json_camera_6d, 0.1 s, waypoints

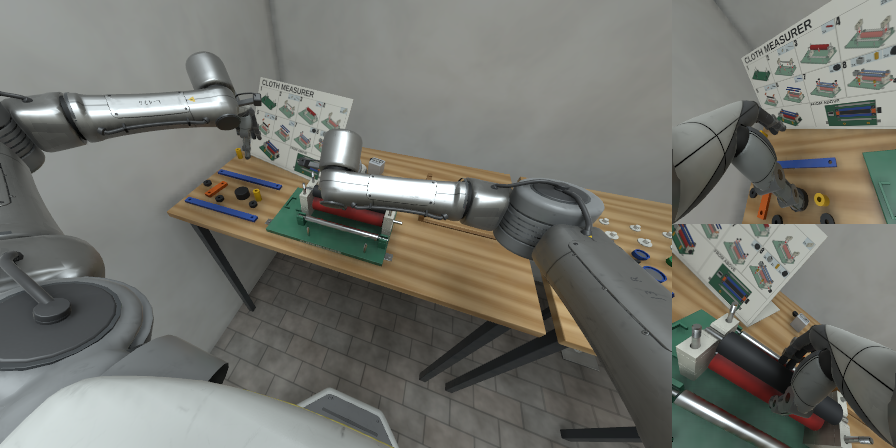R 32 -76 670, 0 68 73, 35 -69 64, 51, tips 13 17 134, 25 84 135, 7 84 135, -11 84 131. L -253 -244 709, 1 68 74, 8 73 -68, 101, tips 9 8 133, 25 -107 136, 7 -111 135, -11 -44 71. Base. Camera 540, 0 -68 -73
{"right": {"position": [0.032, -0.076, 0.670], "rotation": [-0.938, -0.254, 0.234, 0.345, -0.688, 0.638], "gripper": 0.051, "thumb": [0.013, 0.017, 0.134], "index": [0.025, 0.084, 0.135], "middle": [0.007, 0.084, 0.135], "ring": [-0.011, 0.084, 0.131]}, "left": {"position": [-0.253, -0.244, 0.709], "rotation": [0.997, -0.060, 0.048, 0.077, 0.733, -0.676], "gripper": 0.101, "thumb": [0.009, 0.008, 0.133], "index": [0.025, -0.107, 0.136], "middle": [0.007, -0.111, 0.135], "ring": [-0.011, -0.044, 0.071]}, "base": [0.000, 0.000, 0.000]}

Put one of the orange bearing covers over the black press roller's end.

{"right": {"position": [0.038, -0.114, 0.631], "rotation": [-0.936, -0.257, 0.242, 0.353, -0.685, 0.637], "gripper": 0.051, "thumb": [0.013, 0.017, 0.134], "index": [0.025, 0.083, 0.135], "middle": [0.006, 0.084, 0.135], "ring": [-0.011, 0.084, 0.131]}, "left": {"position": [-0.299, -0.228, 0.728], "rotation": [0.997, 0.051, -0.055, -0.075, 0.735, -0.673], "gripper": 0.102, "thumb": [0.008, 0.009, 0.134], "index": [0.026, -0.111, 0.135], "middle": [0.007, -0.111, 0.135], "ring": [-0.011, -0.044, 0.071]}, "base": [0.000, 0.000, 0.000]}
